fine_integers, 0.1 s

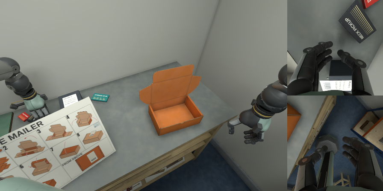R 504 -307 145, -3 0 -100, -17 -99 0, 40, tips 0 -30 145, 23 28 146, 0 28 146, -23 28 146. L 442 639 60, 1 0 -100, 79 61 1, 14, tips 0 15 145, 23 -15 147, 0 -17 148, -23 -14 147. Base. Camera 133 20 687, 66 16 -73, 24 -97 0
50364,-30673,14466,31276,-2694,-463,3985,0,-2952,14490,2303,2793,14634,0,2803,14640,-2303,2761,14636,44181,63945,5986,13869,28067,33,1424,0,1518,14456,2303,-1491,14695,0,-1675,14764,-2303,-1391,14711,0,0,0

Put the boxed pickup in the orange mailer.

50305,-30710,14479,31273,-2698,-457,4023,0,-2952,14493,2303,2795,14653,0,2796,14648,-2303,2734,14639,44282,66221,7751,10554,29501,12,6936,0,4592,14536,2303,-4210,14691,0,-4211,14715,-2303,-4100,14704,-6,0,-2
